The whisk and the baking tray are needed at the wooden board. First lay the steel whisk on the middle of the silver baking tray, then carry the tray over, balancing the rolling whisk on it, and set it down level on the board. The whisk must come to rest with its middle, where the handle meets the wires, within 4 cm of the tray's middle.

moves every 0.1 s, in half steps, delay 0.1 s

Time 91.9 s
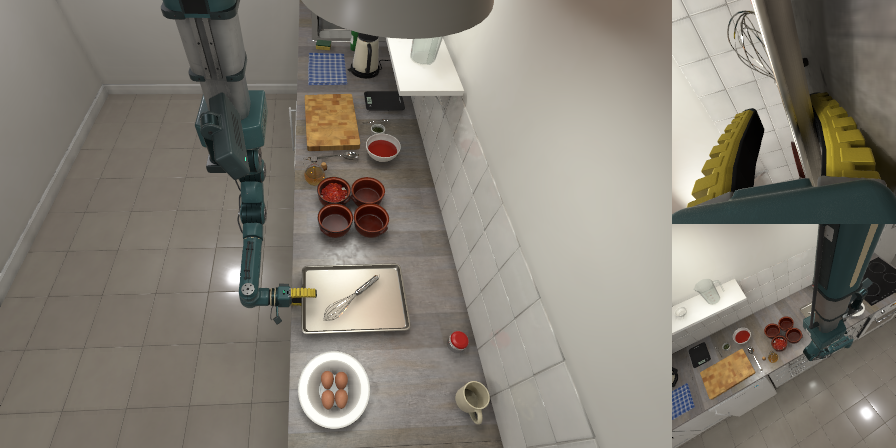C555 R486811391599510505490600500047e428772457

R518502502
R518502502
R516502502
R516502502501500496500
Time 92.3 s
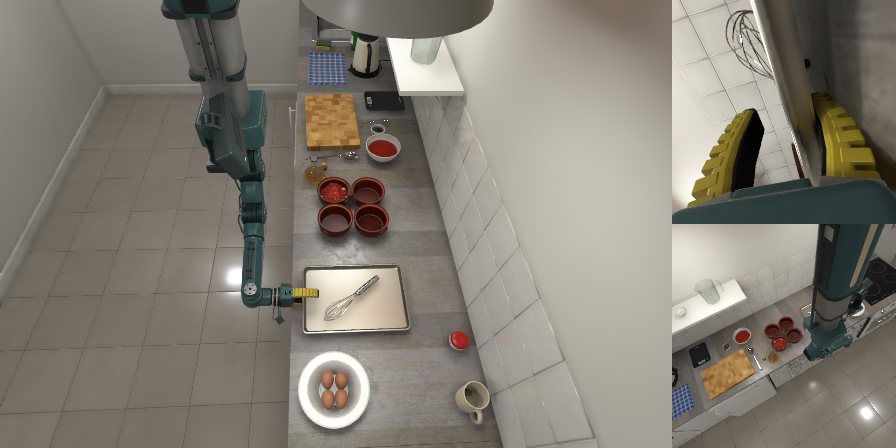C555 R488811391599510505490600500047e428772457

R518502502
R518502502
R518502502
R518502502
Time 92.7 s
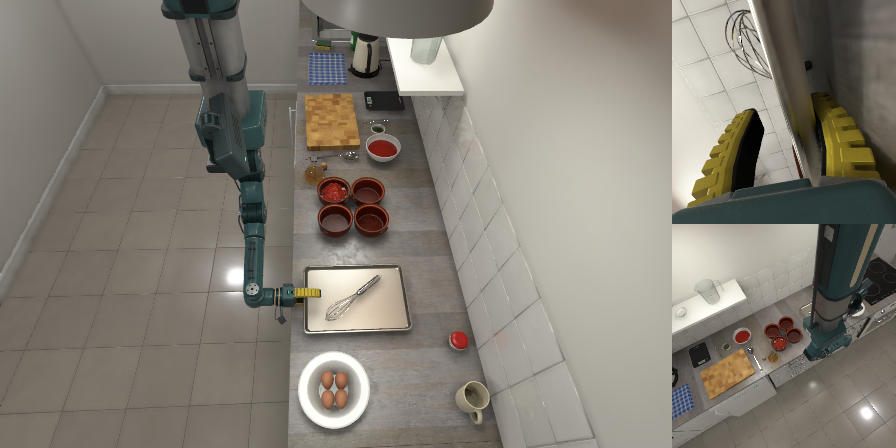C555 R490811391599509505491600500047e428772457

R516502502
R514502503
R516502502
R518502502
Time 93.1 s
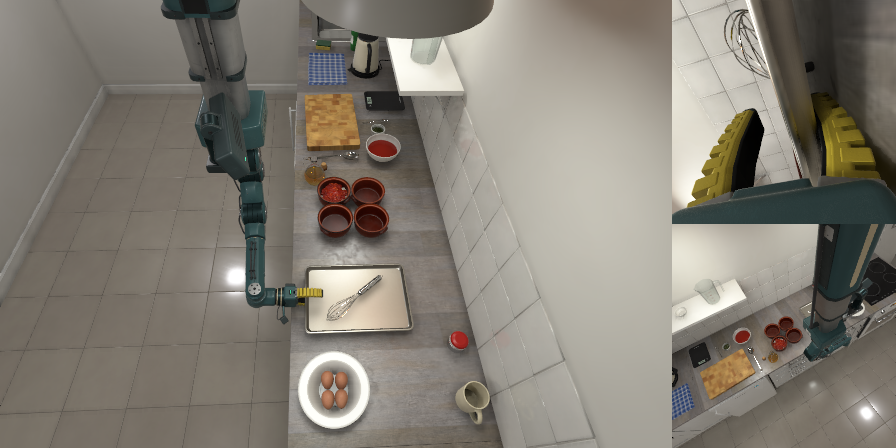C555 R492811391599509505491600500047e429772457

R516502502501500496500
R514502503
R514502503
R514502503
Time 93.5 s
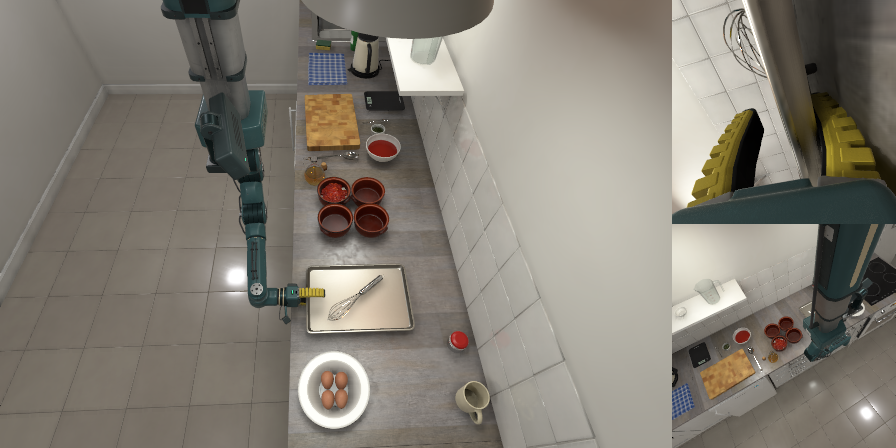C555 R494811391600508505492600500047e429772457

hold
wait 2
R506502501500500498460
R506502501500500498460
R506502501500500498460
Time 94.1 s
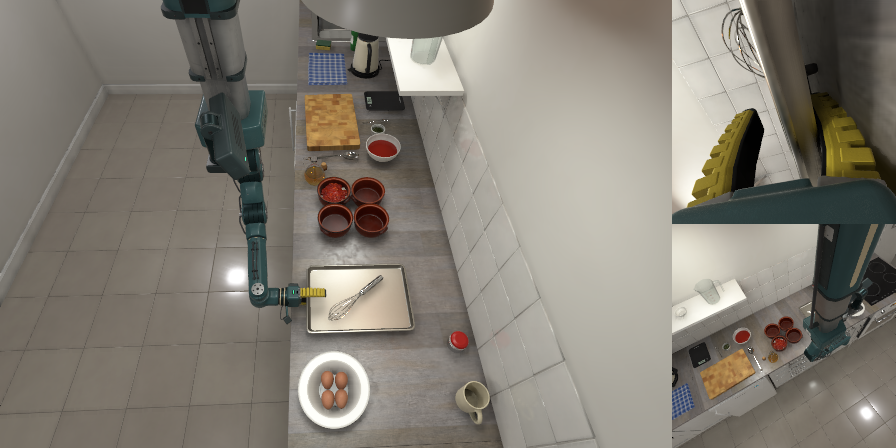C555 R495811391600508505492600500047e429772457

R504498501500500498460
R502496499
hold
hold
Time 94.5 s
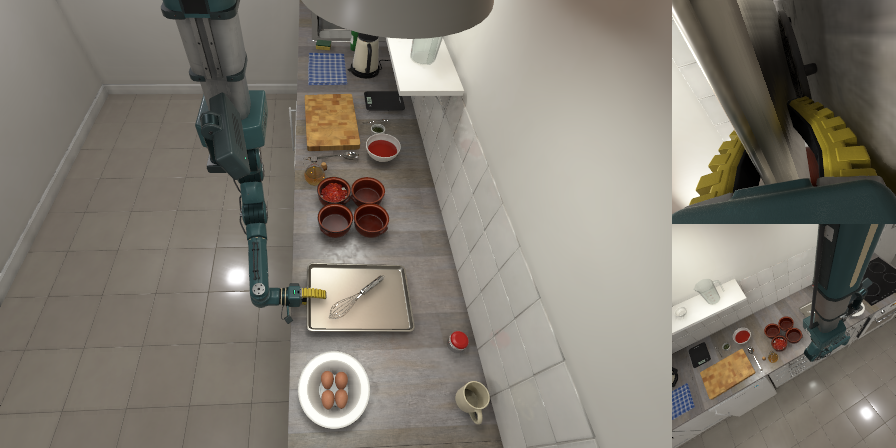C555 R496811392600507505493600500003e429772457

hold
hold
R500496500499500498500
R500492500500500494500
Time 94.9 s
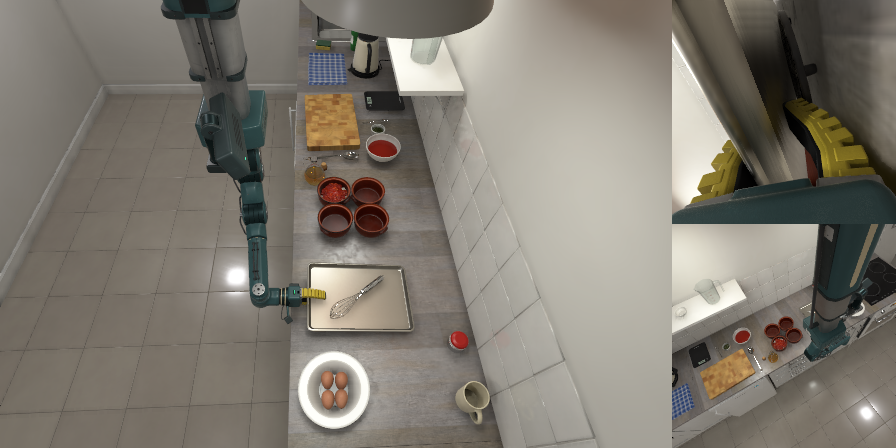C555 R495811392600507505493600500002e429772457

R500490498500500492500
R499486498501500488500
R499482498500500484500
R500478498499500481500
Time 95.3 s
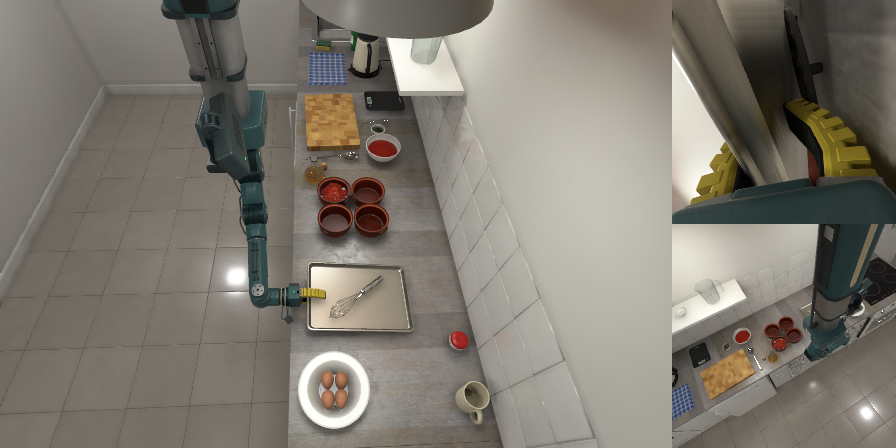C555 R495810392600503505497600500003e429773456

R502474500499500479500
R502472500501500480500
R500464500502500484500
R496452499501498486500
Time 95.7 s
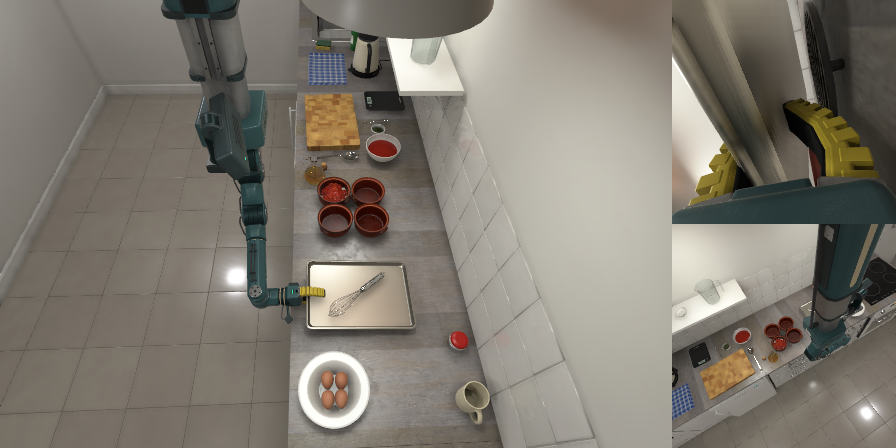C555 R495805392600494505506600500003e429773456

R492442500500498485500
R484436500
R473430499
R464426497500498492500
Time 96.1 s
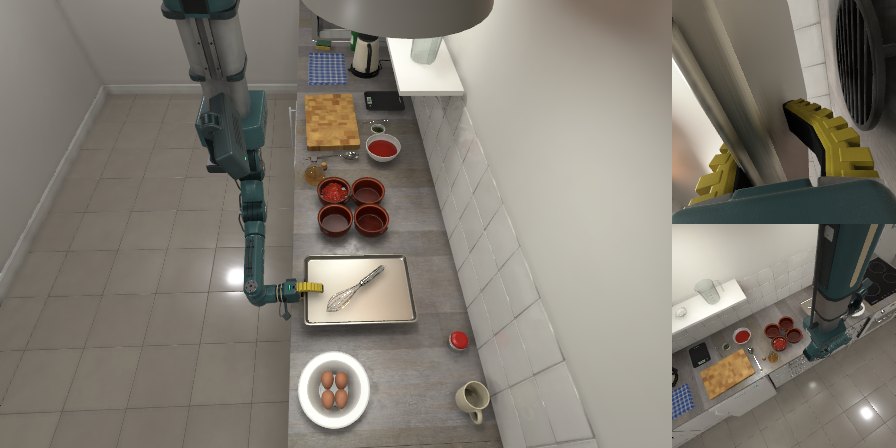C555 R492792391599489505511599501003e428770460

R459424498
R459424498500498492500
R459426500500498492500
R461430498500498492500
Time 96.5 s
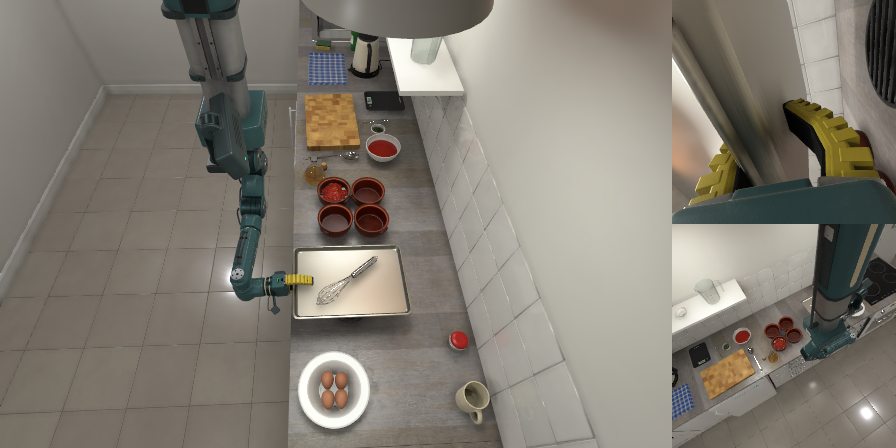C555 R483776391599489507511599501003e427767462

R466440497500498492500
R474454498
R484468498
R492480500
